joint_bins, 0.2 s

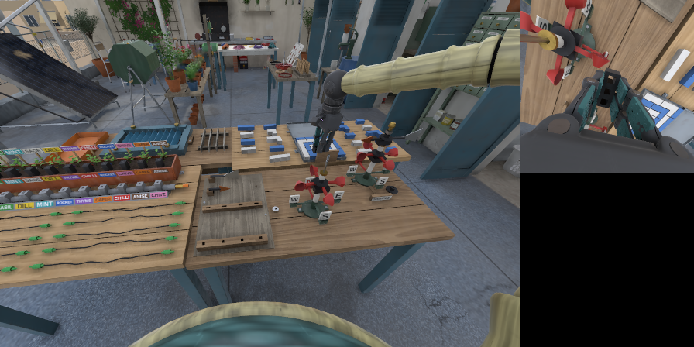R joints 132 37 42 97 -58 -69 114, 778 -242 255, 1 1 -100, 96 28 1, 22. Torso joints 606. Base. Camera 134 0 676, 75 0 -66, 1 -100 0

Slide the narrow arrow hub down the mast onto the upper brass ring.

146 136 125 143 132 122 147 33 129 128 128 128
